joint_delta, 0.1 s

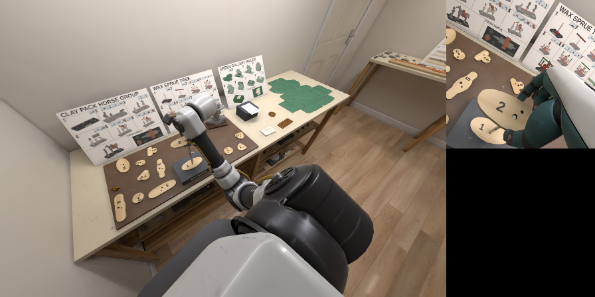R joints 21 12 125 14 -107 21, 468 -253 241, 3 17 -99, 99 -17 0, 33, tips 15 11 124, 15 72 125, 6 45 62, -10 43 56, -22 42 51. Torso joints 446. Base. Head -45 50. Camera 46 -58 694, 45 -45 -77, -71 -71 0

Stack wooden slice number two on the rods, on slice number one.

R482536502556529538485t501511499i501490498m500499500r500499500l500500500 B500500500 E500500
